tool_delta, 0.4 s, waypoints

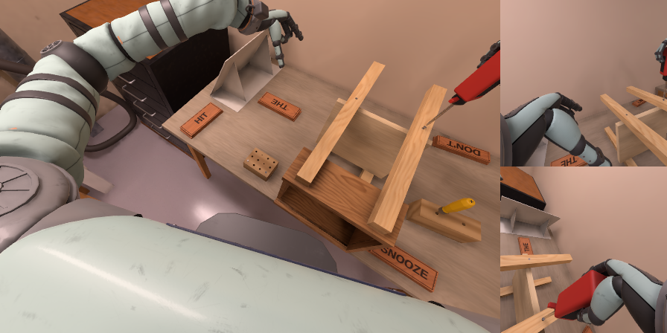R 483 268 349, -8 100 4, 11 -3 99, 32, tips -4 18 102, 19 60 105, 5 67 105. L 99 301 473, 57 79 -22, -53 15 -84, 60, tips 13 10 103, 13 -88 104, 5 -36 62. Base. Head 15 62. Camera 1489, -1 89 45, 100 1 0

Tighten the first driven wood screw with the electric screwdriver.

R500500506501499500485t517541483i498475490m499483495 L500500500t500500500i500499500m501500500 B500500500
